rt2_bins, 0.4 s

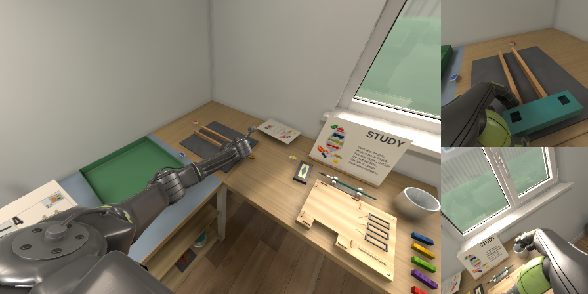R 391 -302 462, 67 51 -54, 57 -82 -5, 96, tips 15 -12 123, 21 106 124, 4 106 125, -13 107 122, -28 104 102. L 673 278 42, 49 -9 -87, -19 -98 0, 52, tips 15 -13 124, 24 -80 125, 7 -80 126, -10 -40 66, -22 -39 60. Base. Head 29 41. Camera 96 39 627, 66 36 -66, 48 -88 0

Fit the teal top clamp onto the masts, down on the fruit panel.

0 128 128 128 128 128 128 0 128 128 128 128 128 128 128 128 128 128 128 128 128 128 128 128 128 128 128 128 128 150 128 122 128 128 133 128 128 136 128 128 128 128 128 128 128 128 128 128 128 128
